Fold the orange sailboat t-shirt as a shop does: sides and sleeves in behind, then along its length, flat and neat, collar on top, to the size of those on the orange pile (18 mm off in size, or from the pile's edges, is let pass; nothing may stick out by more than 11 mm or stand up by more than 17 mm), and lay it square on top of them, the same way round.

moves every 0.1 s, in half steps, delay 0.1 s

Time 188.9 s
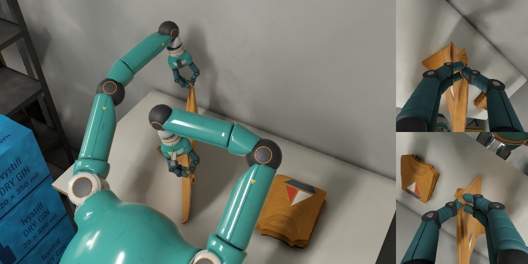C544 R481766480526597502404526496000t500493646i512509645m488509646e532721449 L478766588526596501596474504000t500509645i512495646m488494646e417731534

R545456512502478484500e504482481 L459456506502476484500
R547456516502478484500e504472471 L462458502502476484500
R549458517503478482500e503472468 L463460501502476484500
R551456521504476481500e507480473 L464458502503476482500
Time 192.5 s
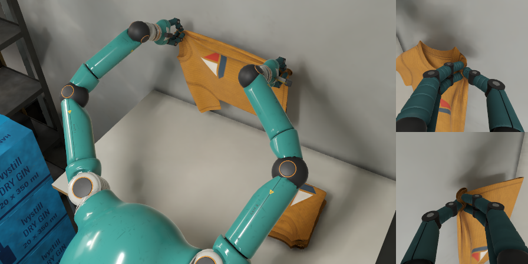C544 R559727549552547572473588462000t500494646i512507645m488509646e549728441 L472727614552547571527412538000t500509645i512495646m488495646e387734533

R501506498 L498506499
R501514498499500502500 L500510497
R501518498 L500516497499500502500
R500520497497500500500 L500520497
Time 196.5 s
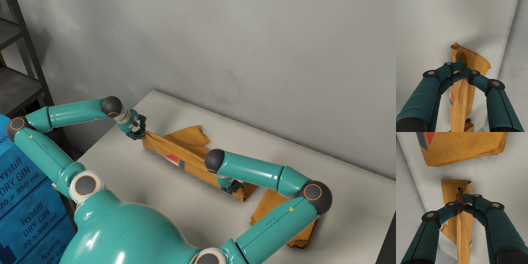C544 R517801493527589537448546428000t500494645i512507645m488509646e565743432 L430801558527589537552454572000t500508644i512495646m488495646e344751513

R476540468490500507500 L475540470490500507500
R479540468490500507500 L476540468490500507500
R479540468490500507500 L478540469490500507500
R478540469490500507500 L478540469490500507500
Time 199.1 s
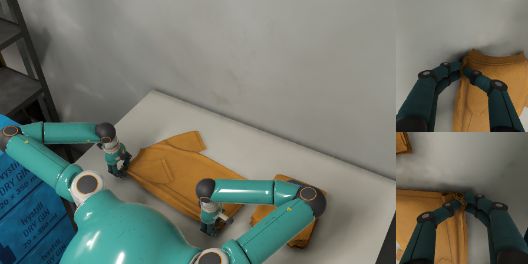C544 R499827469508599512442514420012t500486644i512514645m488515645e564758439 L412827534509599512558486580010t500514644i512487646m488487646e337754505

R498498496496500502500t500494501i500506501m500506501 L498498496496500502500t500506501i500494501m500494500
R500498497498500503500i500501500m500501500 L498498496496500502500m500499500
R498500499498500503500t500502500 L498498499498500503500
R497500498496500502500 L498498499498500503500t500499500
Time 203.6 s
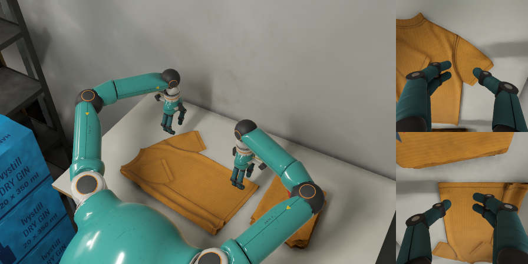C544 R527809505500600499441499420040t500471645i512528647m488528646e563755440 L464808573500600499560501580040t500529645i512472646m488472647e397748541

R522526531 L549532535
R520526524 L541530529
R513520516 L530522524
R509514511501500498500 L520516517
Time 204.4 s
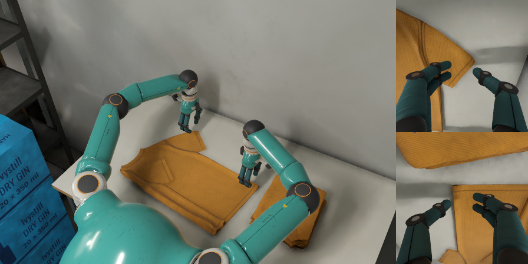C544 R533817513500600500440500420040t500471645i512528647m488528646e561759444 L478817583500600500560500580040t500529645i512472646m488472647e416754542

hold
R500508500 L498508499
R500518500499500502500 L498516499
R498526499 L499524502499500502500
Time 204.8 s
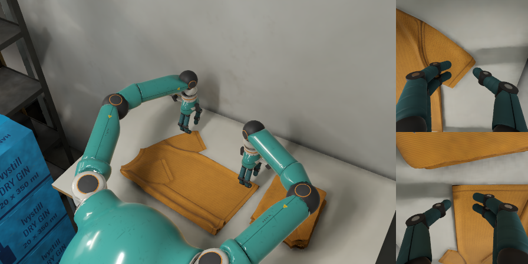C544 R533818513500600500440500420040t500471645i512528647m488528646e561760444 L478819583500600500560500580040t500529645i512472646m488472647e416754542

R498528499497500500500 L500526500
R498528499 L498528499499500502500
R500528497499498502500 L497528500
R500526497 L497526500497500500500
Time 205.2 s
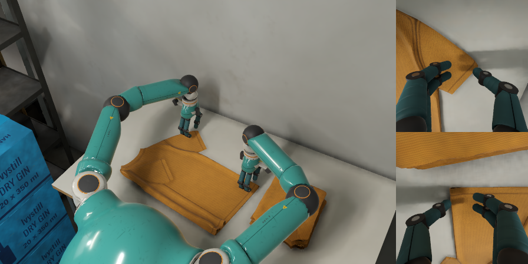C544 R533824513499600498440498420040t500471645i512528647m488528646e561763444 L477824583499600499560502580040t500529645i512472646m488472647e416757542

R501520498499500502500 L500520500
R500510500
L501502498
hold
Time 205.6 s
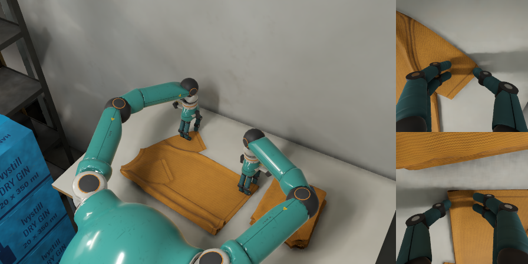C544 R533828512498600498441497420040t500471645i512528647m488528646e561765444 L477828583499600498560503580040t500529645i512472646m488472647e417759542

L500500500
hold
R500502500 L500502500
R500506500 L500504500
R500506500 L500506500
R500506500 L500506500
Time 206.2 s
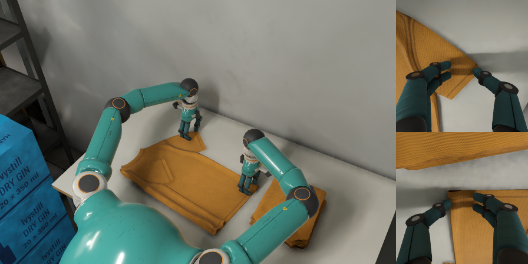C544 R533828512498600498440497420040t500471645i512528647m488528646e561766444 L477828583499600498560503580040t500529645i512472646m488472647e417759543

R500504500 L500506500
R500506500
R500506500 L500506500
R500506500
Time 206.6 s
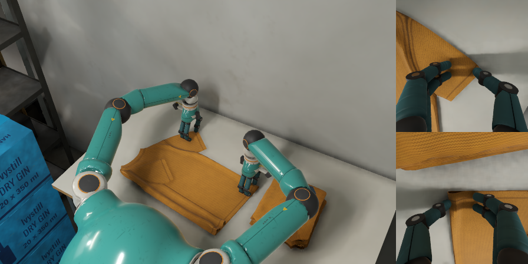C544 R533829512498600498440497420040t500471645i512528646m488527646e561766444 L477829583499600498560502580040t500529645i512472646m488472647e417760543

R500506500
Lt500500501
Rm500501501 Li500499501
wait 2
Rt500500501
Rt500504500i500497500m500496500 L498506499499500502500t500496500i500504500m500504500
Rt500505500i500496500m500495500 Lt500495500i500505500m500505500
Rt500505500m500495500 Lt500494500i500506500m500505500
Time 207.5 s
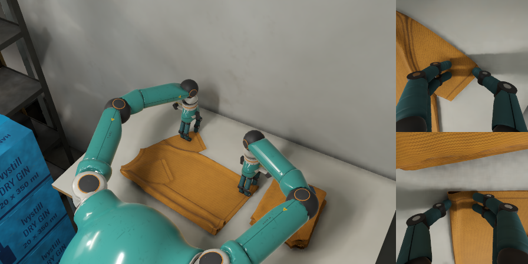C544 R533829512498600498441497420036t500473645i512526646m488525647e561766444 L477829583499600498560502580035t500526646i512475647m488475647e417760543

R500506500t500505500i500496500m500495500 Lt500495500i500506500m500505500
Rt500505500i500496500m500495500 Lt500495500i500506500m500505500
Rt500505500i500496500m500495500 Lt500495500i500506500m500505500
Rt500505500i500496500m500495500 Lt500495500i500506500m500505500
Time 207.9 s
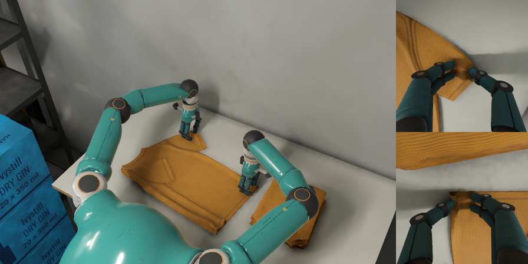C544 R533829512498600498441498420027t500477645i512523646m488521647e561766444 L477829583499600498560502580025t500521646i512480647m488479647e417760543

Rt500505500i500496501m500495500 L500508500t500495500i500506500m500505500
Rt500505500i500496501m500495500 Lt500495500i500506500m500505500
Rt500505500i500496500m500495500 Lt500495500i500506500m500505500
Rt500505500i500495500m500495500 L499506502t500495500i500506500m500505500
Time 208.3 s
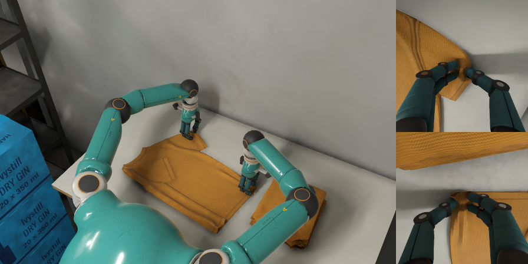C544 R533829512498600498441497420017t500483646i512518647m488516646e561766444 L477829583499600498560502580013t500515645i512486647m488485647e417760543

Rt500505500i500495500m500495500 Lt500495500i500506500m500505500
Rt500505500m500495500 Lt500495500i500506500m500505500
Rt500505500i500496500m500495500 Lt500495500i500506500m500505500
Rt500505500i500496500m500495500 Lt500495500i500506500m500505500
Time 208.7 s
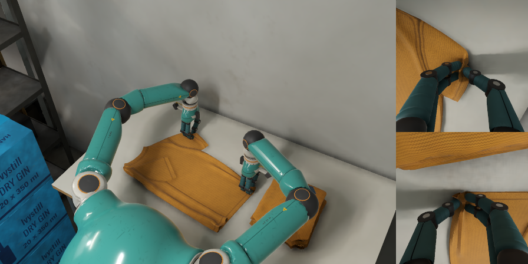C544 R533829512498600498441497420007t500488646i512513646m488511647e561766444 L477829583499600498560503580001t500510645i512492647m488490647e417760543

R502504501t500506499i500496500m500495500 Lt500495500i500506500m500505500
R502506501t500506499i500496500m500495500 Lt500494500i500502499m500506500
Rt500507499i500495500m500494499 Lt500499499m500507499
Rt500502499i500495500m500499499 Lt500496498i500505498m500503498
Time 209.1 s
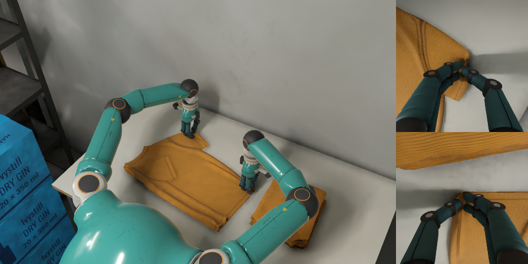C544 R533829512498600498441497420001t500491647i512510647m488509647e561766444 L477829583499600498560503580000t500508647i512493648m488493648e417759543

Ri500494500 Lt500485493i500514495m500511495
R502506501i500494499 Lt500475486i500521490m500519490
Rt500514494i500492496m500490496 Lt500468479i500527485m500525486
Rt500525487i500484492m500482492
Rt500532479i500478487m500476487 L500506500t500470480i500526485
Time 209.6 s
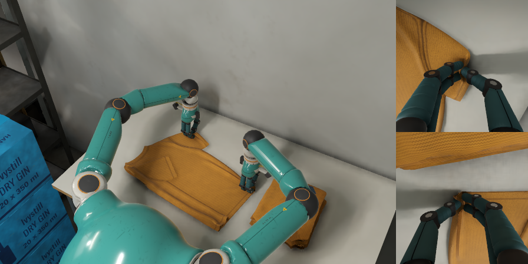C544 R533829512498600498441497420000t500492646i512508647m488508646e561766444 L477829583499600498560503580000t500506646i512495647m488495647e417760543

Rt500531480
R500506500m500477488
Ri500478488
hold
hold
hold
hold
hold
L499508502
R500508500
hold
R500506500 L499506502
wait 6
L500508500
hold
hold
hold
hold
L499504502
R500504500 L499500502500500500500
R501502498501500498500 L500494500
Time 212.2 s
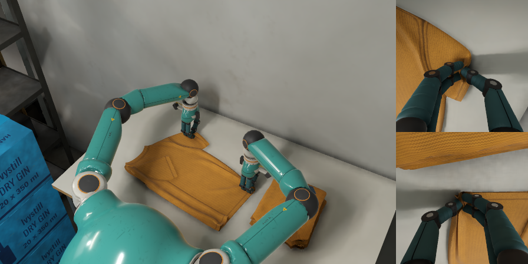C544 R533829512499600498441498420000t500493646i512507646m488507646e561767444 L477829583498600498560503580000t500506646i512495647m488495647e417760543

R501500498 L500488500
R500498500504500498500 L498482499501500498500
R500496500504500498500 L498480496
R500494500504500498500 L496478495
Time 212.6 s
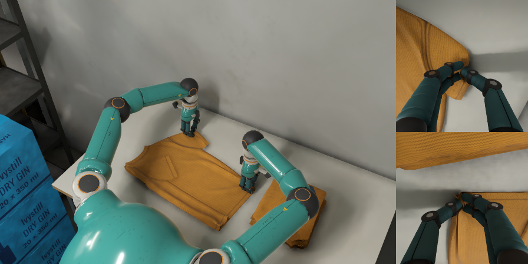C544 R533829512500600500441500420000t500493646i512507646m488507646e562766444 L477826583499600498560502580000t500506646i512495647m488495647e415758542

R500494500503500495500 L496476495503498500500
R501492498503500495500 L496472492
R500492497505500496500 L493470490
R497492498508500496500 L489468487501500498500
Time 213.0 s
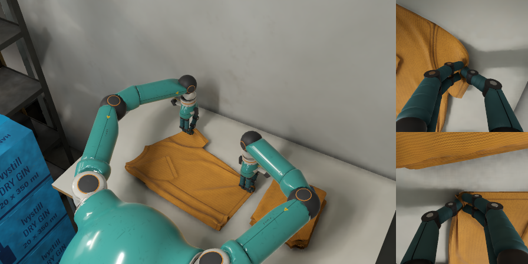C544 R533827512503600503440504420000t500493646i512507646m488507646e563765443 L476820581500600500559500581000t500506646i512495647m488495647e412754542

R497492498510500493500 L489468485504500498500
R496492495511500491500 L485468480505500496500
R497492493511500491500 L481468475505500496500
R496492492513500492500 L481470472
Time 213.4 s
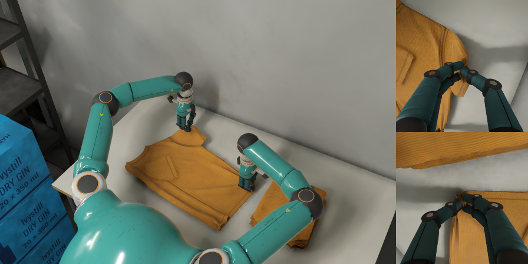C544 R532826511508599510441513420000t500493646i512507646m488507646e564763440 L473813577502600503559497581000t500506646i512495647m488495647e404749541

R495494494514500490500 L479474471502500497500
R495496494513500489500 L479480468505500496500
R493496493513500489500 L475484465506500495500
R493496490515500489500 L474488464506502495500
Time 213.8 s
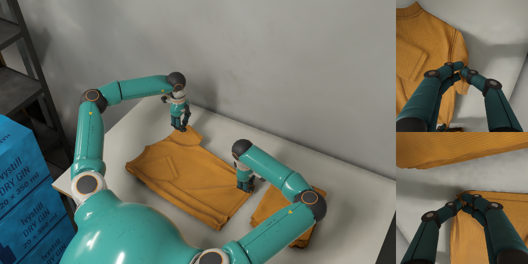C544 R531824510516597520443525422000t500493646i512507646m488507646e566762438 L469808571504600507559492580000t500506646i512495647m488495647e394746540

R493496490517500490500 L474488464506500495500
R493498490517500490500 L473492462505500496500
R493500490515500489500e501490496 L472494460505500496500
R493500490515500489500e500490497 L472496463505500496500
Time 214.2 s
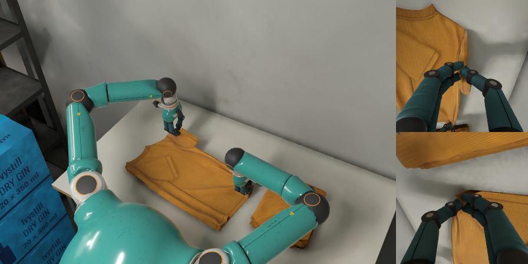C544 R530824508524592532445540426000t500493646i512507646m488507646e567760436 L463806563508599512559486580000t500506646i512495647m488495647e384745537

R493500490515500489500e502502497 L474500464506500495500
R494504488513500489500e499504502 L474508464506500495500
R494504491513500489500e498502503 L475512465506500495500
R493504493514500490500e498504503 L477518467505500496500
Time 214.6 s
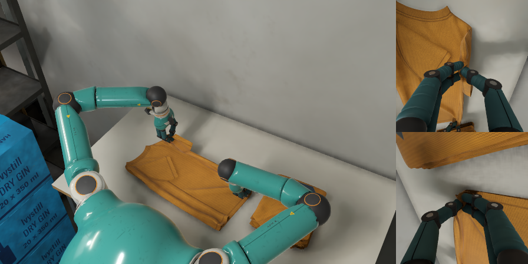C544 R529824506530586540449550430000t500493646i512507646m488506646e567760435 L457806556511598516558480579000t500506646i512495647m488495647e377745535

R494508491514500490500e500512503 L476526468505500496500
R496506492513500489500 L478528469506500495500e466508486
R496504495511500491500 L480528473505500496500
R495502497510500493500 L485526477503502495500
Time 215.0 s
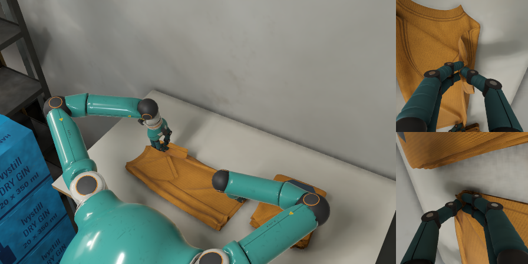C544 R528825505537579549453561436000t500493646i512507646m488506646e567762436 L452811549515597521557475578000t500506646i512495647m488495647e369747532

R496508495508500496500 L483532478
R496504495505500496500 L486530482501500498500
R498504496505500496500 L489528485503500500500
R500504497505500496500 L490528486503500500500
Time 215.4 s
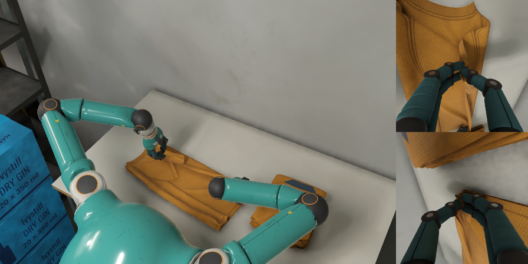C544 R527825504540574553456567440000t500493646i512507646m488506646e566763437 L449817544517596523557472577000t500506646i512495647m488495647e365748530

R498504499 L493524490
R498504499502500497500 L493522493501500498500
L495518494
R501504498503500500500 L496516495
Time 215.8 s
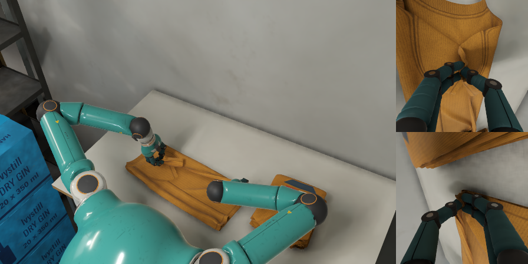C544 R526826504542572556457569442000t500493646i512507646m488506646e566765438 L447823542518595524557470577000t500506646i512495647m488495647e364749530

R500502500503500500500 L498512496
hold
R500500500
hold
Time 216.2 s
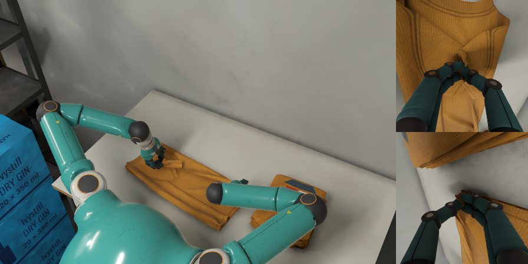C544 R526826504542571557458571443000t500493646i512507646m488506646e566765438 L447825541518595524557470577000t500506646i512495647m488495647e364750530

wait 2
R498498499495500504500t500526483i500482490m500482490
R498498499490500507500t500508493i500496496m500497497
R498498499487500508500t500487499i500514500m500514501
R497498498487500508500t500479500i500519501m500520501
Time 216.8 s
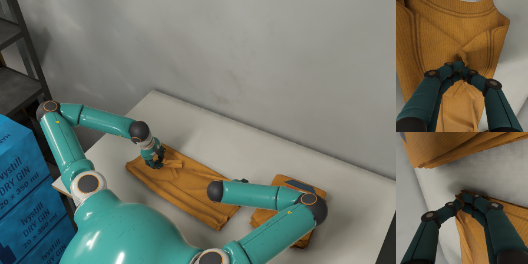C544 R526826503540574554456567440000t500493645i512508646m488507645e566764438 L447825541518595524557470577000t500506646i512495647m488495647e364750530

R497498498489500509500t500477502i500521502m500522502
R498498499489500509500t500488501i500511501m500512501
R497498498489500509500i500506500m500505500
R498500496486500510500i500504501
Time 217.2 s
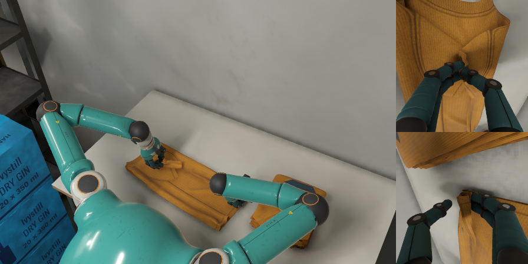C544 R526826503535581547452559435037t500471646i512525646m488526646e567762437 L447825541518595524557470577000t500506646i512495647m488495647e364750530

R498500496486500510500t500501500i500504501
R498498499489500509500i500504501
R498498499489500509500m500502501
R497498498489500509500m500500501
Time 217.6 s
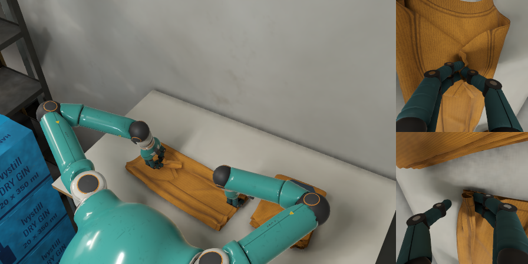C544 R525826502528588538448547429039t500472646i512528647m488527646e567761436 L447825541518595524557470577000t500506646i512495647m488495647e364750530

R497498498489500509500
R498498499490500507500i500501500m500499500
R500500500492500504500i500499500
Ri500498500
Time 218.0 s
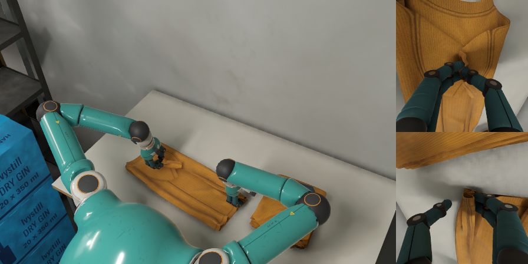C544 R524825502523592531445539426039t500472646i512529647m488527647e567761436 L447825541518595524557470577000t500506646i512495647m488495647e364750530

hold
hold
hold
L498500499499500502500t500474483i500522487m500520488
L498500496496500502500t500491492i500506494m500505495
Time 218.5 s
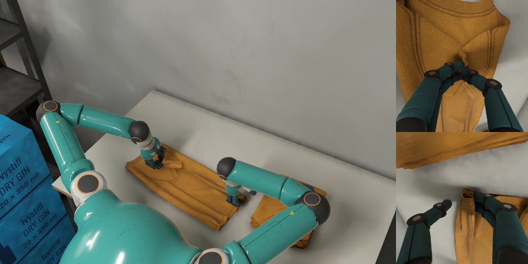C544 R524825501523593530445537425038t500472646i512527647m488527647e567761436 L447825541518595524557470577000t500506646i512495647m488495647e364750530

L498500496496500502500t500511499i500488499m500487499
L498500496495500504500t500519501i500481500m500481501
L498498496495500504500t500521502i500479501m500480502
L498498496495500504500t500512501i500488501m500488501
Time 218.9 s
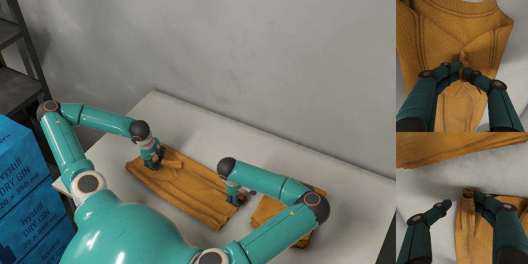C544 R524825501523593530445537425038t500472646i512527647m488527647e567761436 L446825540516596522557473577011t500514644i512487646m488486646e364750530

L495500497495500504500t500504500i500496500m500496500
L495500497495500504500
L498498496495500504500t500499500m500501500
L498498496
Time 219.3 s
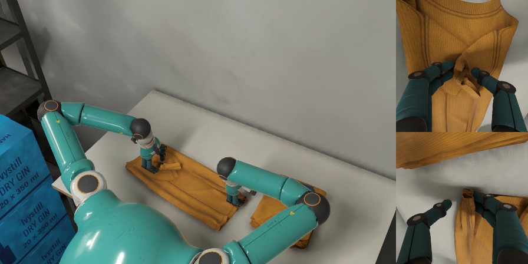C544 R524825501523593530445537425038t500472646i512527647m488527647e567761436 L445825539513598517558478578034t500526646i512475647m488475647e365750531

L498500496496500502500
L497500498495500504500
L498500499
hold
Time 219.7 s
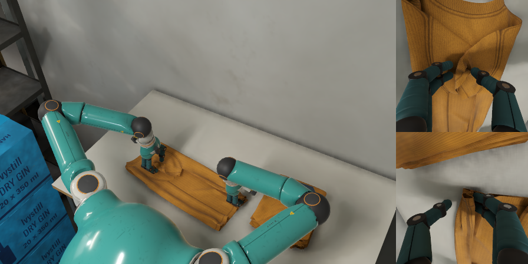C544 R524825501523593530445537425038t500472646i512527647m488527647e567761436 L445825539511598515559482579032t500525646i512475647m488476647e365750531

hold
hold
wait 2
L503502500498500503500
L506504502493500507500
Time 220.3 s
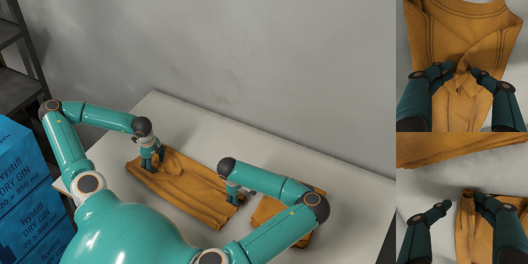C544 R524825501523593530445537425038t500472646i512527647m488527647e567761436 L445825538510599514559483579032t500525646i512475647m488476647e366749531

R500500500 L508508503489500509500
L509510501485500511500e531496515
L506508502485500511500e532494513
L504504501486500510500
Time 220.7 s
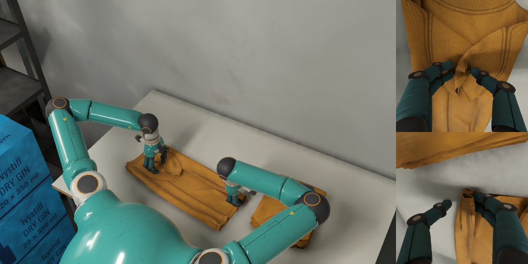C544 R524826501523593530445537425038t500472646i512527647m488527647e567761436 L446827539502600504560496580032t500525646i512475647m488476647e372749534

L499504494
L493504490
L488500486
L486500482
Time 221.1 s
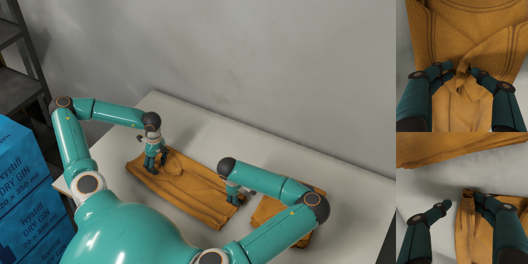C544 R524825501523593530445537425038t500472646i512527647m488527647e567761436 L445827537500600500560500580032t500525646i512475647m488476647e373749534

L485500480
L485500480
L485500480
L487500481
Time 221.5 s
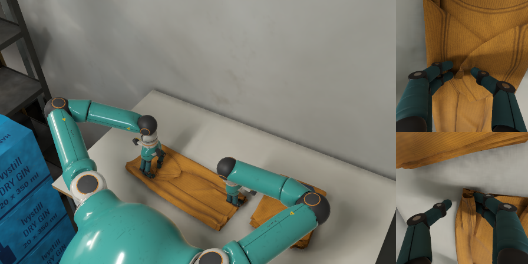C544 R524825501523593530445537425038t500472646i512527647m488527647e567761436 L442827533500600500560500580032t500525646i512475647m488476647e370749533

L488500482
L488500482
L486500482
L486500482
